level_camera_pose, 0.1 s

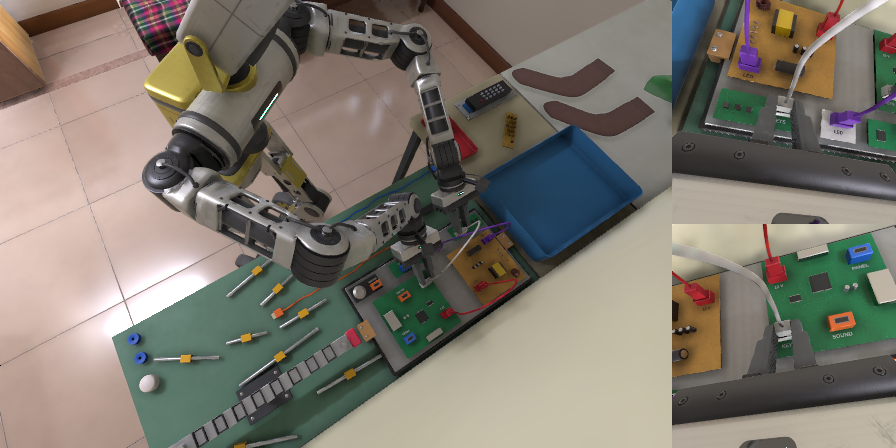R 254 797 170, 38 68 -63, -85 0 -52, 18. L 366 797 309, 38 68 -63, -86 0 -52, 18. Base. Camera 1631, 3 93 36, 100 -3 0
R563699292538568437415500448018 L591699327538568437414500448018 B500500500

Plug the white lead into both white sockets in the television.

R563699293538567437415500448033 L591699327538568437414500448033
